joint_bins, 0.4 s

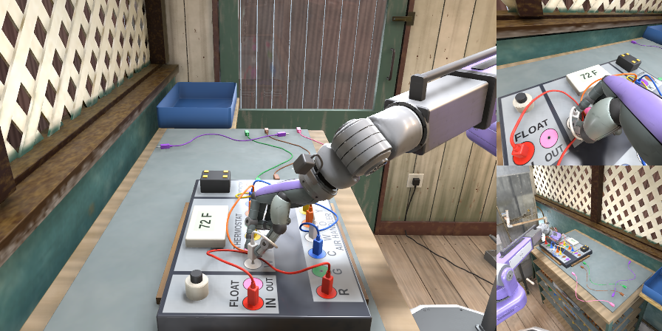R joints -36 84 157 -38 -61 112, 715 360 85, 36 35 -87, 60 -79 -7, 0, tips 15 36 122, 16 61 122, 7 33 75, -8 29 68, -17 31 61. Torso joints 686. Base. Camera 738 908 467, -2 -92 -40, -100 2 0

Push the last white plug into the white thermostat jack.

127 136 166 140 79 91 1 129 132 126 128 124 127 128 128 125 128 128 126 128 128 126 128 128 128 128
